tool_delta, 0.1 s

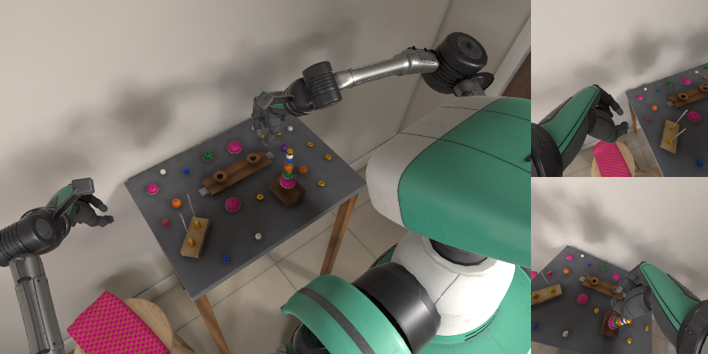R -13 593 547, -20 97 -12, -50 1 86, 4, tips 16 33 123, 16 60 124, 6 43 73, -10 40 65, -21 39 58. L -321 619 370, 34 90 26, 59 1 -81, 6, tips 15 -31 123, 16 -61 124, 6 -44 73, -10 -40 66, -21 -39 58. Base. Camera 841, -1 81 59, 100 1 0

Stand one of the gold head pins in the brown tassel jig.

R531502543499506502509t499494502i499506502m499500501r500500502l500500502 L501500500500500500507t499504501i499495502m500500501r500500501l500500501 B500500500
